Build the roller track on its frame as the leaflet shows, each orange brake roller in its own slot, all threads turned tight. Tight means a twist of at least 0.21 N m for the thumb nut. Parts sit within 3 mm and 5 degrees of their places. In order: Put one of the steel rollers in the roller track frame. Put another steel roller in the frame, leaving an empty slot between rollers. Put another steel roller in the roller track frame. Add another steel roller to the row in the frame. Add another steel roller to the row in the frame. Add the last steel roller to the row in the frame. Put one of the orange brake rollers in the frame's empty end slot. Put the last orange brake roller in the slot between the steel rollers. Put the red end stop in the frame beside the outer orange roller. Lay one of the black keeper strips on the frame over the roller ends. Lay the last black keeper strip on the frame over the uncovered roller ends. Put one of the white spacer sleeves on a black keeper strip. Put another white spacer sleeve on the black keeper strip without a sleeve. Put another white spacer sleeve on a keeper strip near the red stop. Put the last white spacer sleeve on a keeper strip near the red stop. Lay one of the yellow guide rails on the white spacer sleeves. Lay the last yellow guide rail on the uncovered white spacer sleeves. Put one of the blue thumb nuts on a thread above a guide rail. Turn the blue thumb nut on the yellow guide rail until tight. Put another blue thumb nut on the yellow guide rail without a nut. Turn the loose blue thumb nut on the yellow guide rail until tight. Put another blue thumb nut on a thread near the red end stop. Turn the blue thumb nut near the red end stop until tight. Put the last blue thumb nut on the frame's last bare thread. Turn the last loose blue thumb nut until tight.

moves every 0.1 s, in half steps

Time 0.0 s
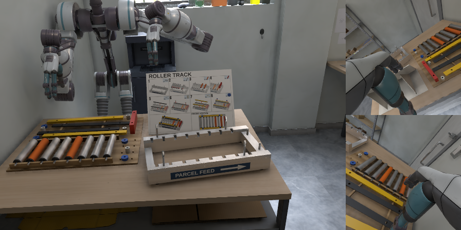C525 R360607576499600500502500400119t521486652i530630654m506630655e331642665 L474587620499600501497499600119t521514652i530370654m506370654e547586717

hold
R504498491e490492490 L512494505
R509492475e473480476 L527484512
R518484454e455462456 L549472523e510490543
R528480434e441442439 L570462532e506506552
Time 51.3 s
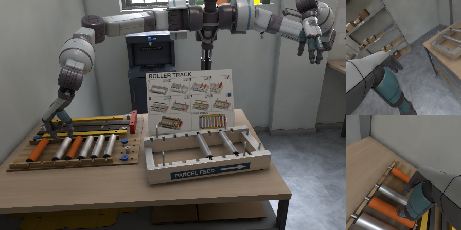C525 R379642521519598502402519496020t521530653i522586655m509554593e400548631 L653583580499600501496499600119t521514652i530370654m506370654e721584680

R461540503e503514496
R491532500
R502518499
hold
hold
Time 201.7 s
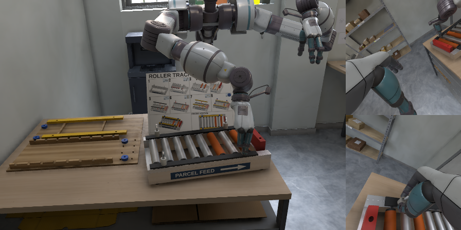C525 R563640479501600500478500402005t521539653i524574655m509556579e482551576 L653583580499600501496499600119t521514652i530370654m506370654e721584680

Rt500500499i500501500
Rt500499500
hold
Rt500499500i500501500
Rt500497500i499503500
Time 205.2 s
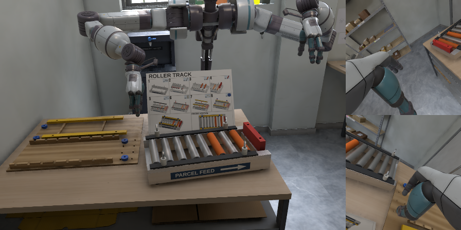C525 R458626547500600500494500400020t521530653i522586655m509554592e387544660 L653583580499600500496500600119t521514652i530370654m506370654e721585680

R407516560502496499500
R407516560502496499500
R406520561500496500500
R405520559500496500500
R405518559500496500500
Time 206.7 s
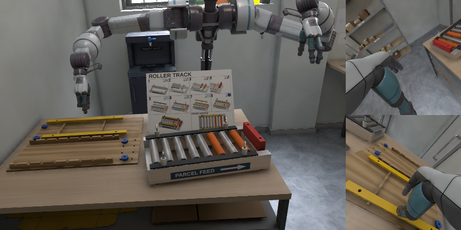C525 R384641594500600499505499400020t521530653i522586655m509554592e388558729 L653583580499600500496500600119t521514652i530370654m506370654e721585680

R475542514e501506502
R494528501501500502500e498502492
R500510500
hold
hold
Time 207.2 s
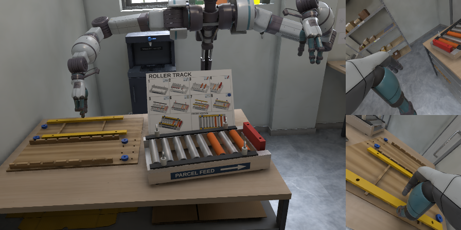C525 R381647596499600500505500400020t521530653i522586655m509554592e388559729 L653583580499600501496499600119t521514652i530370654m506370654e721584680

R502512499
R501526497
R501532497
R499530498
R499524498
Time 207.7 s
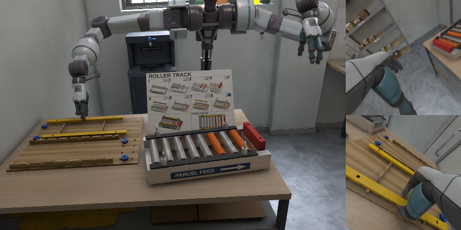C525 R381653596499600500505500400020t521530653i522586655m509554592e387558727 L653583580499600501496499600119t521514652i530370654m506370654e721585680

R500520500
R501512502
hold
hold
Rt500502500i500497500
Rt501506500i501494500
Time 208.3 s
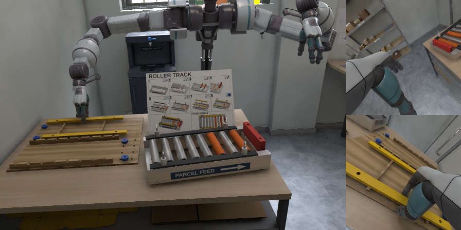C525 R381656596499600500505500400019t521530653i522586655m509554592e387558726 L653583580499600501496499600119t521514652i530370654m506370654e721584680

Ri501494500
Rt500505500i501494500
Rt500504500i501494500
Rt500501500i500499500
Rt500504499i500495499
Rt501508498i501491497m500500497
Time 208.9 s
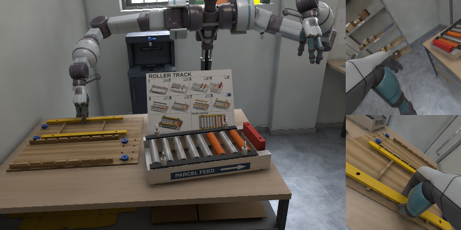C525 R381656596499600500505500400010t522536653i523579655m509554592e387558726 L653583580499600501496499600119t521514652i530370654m506370654e721585680

R500498500t501511497i502487496m500499496e501504502
R500482500m500500496e503504510
R501460497t501513497i502488497m500500496e504506511
R508432486m500500496e503502510
R518416474m500500496e499494498
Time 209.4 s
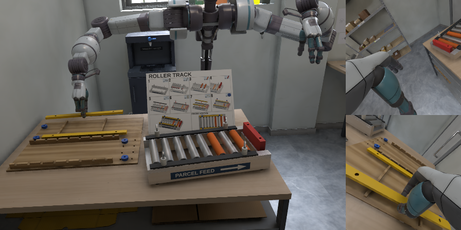C525 R382645594499600500505500400009t521537653i524578655m509554586e388559728 L653583580499600501496499600119t521514652i530370654m506370654e721584680

R532414455502498499500e493490479
R543420437t501512497m500500496e488490457
R550430425502498499500e484490438
R553438418500498500500m500500496e484486429
R556452412500498500500e484484417
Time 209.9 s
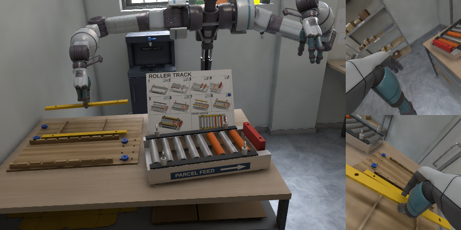C525 R394626576499600500506500400009t521537653i524578655m509554580e385556716 L653583580499600501496499600119t521514652i530370654m506370654e721584680

R558468411500498500500m500501498
R561480407500498500500
R563490406500496500500
R564498405
R565498407498498501500
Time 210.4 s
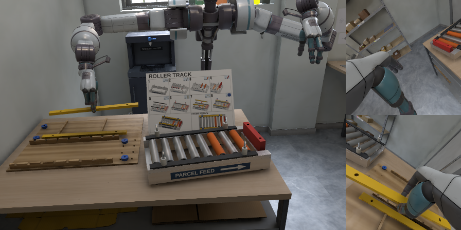C525 R410623551500600501509501400009t521537653i524578655m509555579e382550689 L653583580499600501496499600119t521514652i530370654m506370654e721584680

R573498412
R577498416498498501500
R584498424e518480404
R587498429498498501500e522478408
R592496435
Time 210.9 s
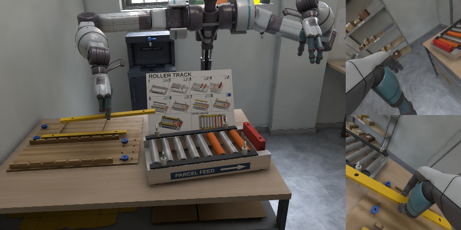C525 R432623530499600500510501401009t521537653i524578655m509555579e387545663 L653583580500600501496499600119t521514652i530370654m506370654e721584680

R596502442500498500500
R596502442
R598496442497498499500e537486414
R598498442t503512497m500501500e541484413
R598498442498498501500e545488416
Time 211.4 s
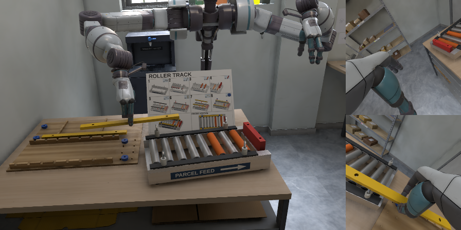C525 R457623515500600500512500401009t522537653i524578655m509556579e396542639 L653583580499600501496499600119t521514652i530370654m506370654e721585680

R598498442e551492415
R599498443500496500500e555490417
R599500443
R598498442
R598498442498498501500
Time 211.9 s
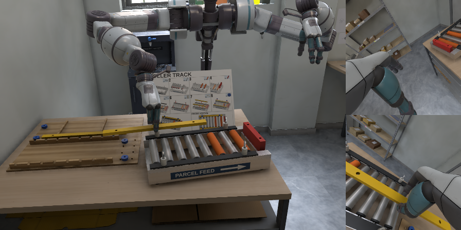C525 R483623499500600501514501401010t522537653i524578655m509556579e411540616 L653583580499600501496499600119t521514652i530370654m506370654e721584680

R596498442e570496427
R597498444497498499500e575494429
R598496442497498499500e579498432
R598498442e582504434
R596502442498498501500e586508437
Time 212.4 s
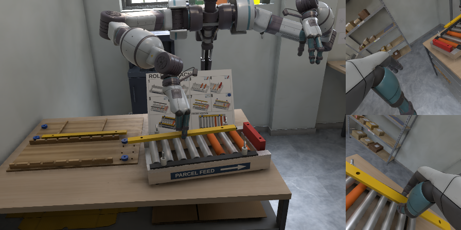C525 R509624484500600501515501401010t522537653i524578655m509556579e432540597 L653583580499600501496499600119t521514652i530370654m506370654e721584680

R596496442e587506443
R588498449497498499500e586508448
R563514465e561514466
R531526481e537516480
R508522493
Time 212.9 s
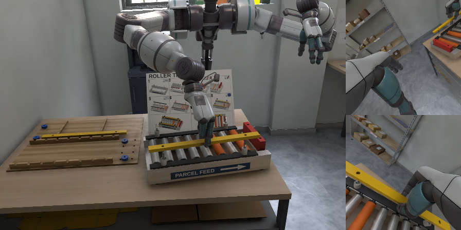C525 R526627474500600501517501401010t522537653i524578655m509556579e450543586 L654583580499600501496499600119t521514652i530370654m506370654e721584680

R499506498
hold
hold
R500506500
R499514498501498502500
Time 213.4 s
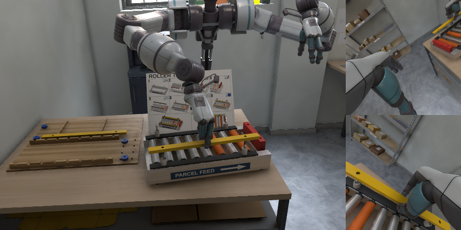C525 R526628473500600500517500401010t522537653i524578655m509556579e450544586 L653583580499600501496499600119t521514652i530370654m506370654e721585680

R499516498
R499512498
R500506500
hold
hold
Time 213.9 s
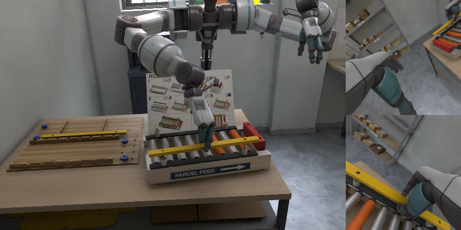C525 R526630473499600500517500402010t522537653i524578655m509556579e451546585 L653583580499600501496499600119t521514652i530370654m506370654e721585680

hold
R500512500
R500526500
R500530500
R500522500
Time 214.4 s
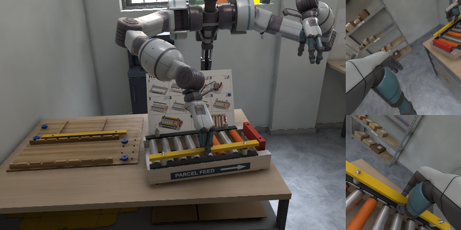C525 R526635473499600500517500402010t522537653i524578655m509556579e452548585 L653583580499600501496499600119t521514652i530370654m506370654e721585680

Rt500512497
hold
hold
hold
R500502500t500509498i501491498
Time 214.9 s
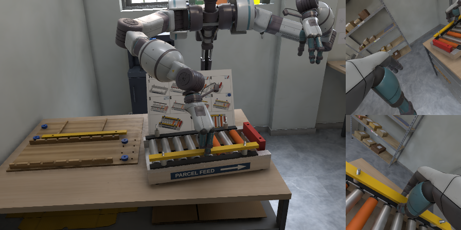C525 R526636473499600500517500402010t522537653i524578655m509556579e452549585 L653583580499600501496499600119t521514652i530370654m506370654e721585680

Rt500503499i500497499
Rt500499500i500501500
hold
Rt500499500
Rt500499500i500501500
Rt500497500i500503500
Rt500495500i499505500m500499504
Rt500497500m500500507
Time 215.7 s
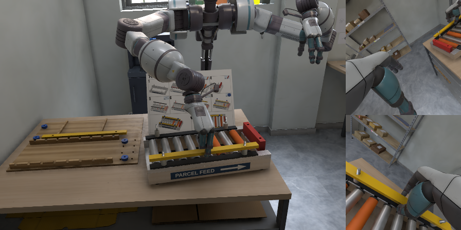C525 R526636473499600500517500402016t522533653i523583655m509556580e452549585 L653583580499600501496499600119t521514652i530370654m506370654e721585680

Ri500502500m500500507
Rm500501505
Rm500500503
R500496500m500500503
R500482500
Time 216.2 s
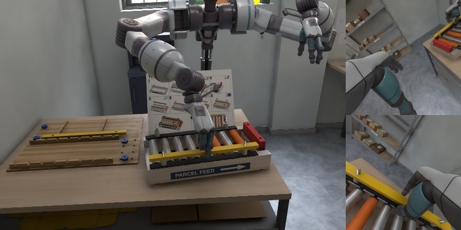C525 R526636473499600500517500402019t522531653i523585655m509555588e452549585 L653583580499600501496499600119t521514652i530370654m506370654e721585680

R496462502m500500503e493476504
R484444509e480466509
R468438520t500501500i500498500e460464519
R439462538m500499502e435474536
R414484552500502500500e414482552
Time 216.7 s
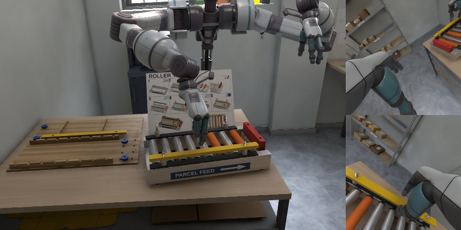C525 R519624478499600500517500402017t522532653i523584655m509555591e443541590 L654583580499600501496499600119t521514652i530370654m506370654e721585680

R401500557e409492559
R402504558502504499500e413498562
R404498558e418496563
R404498558502502499500e420498569
R404500558500502500500e423500572
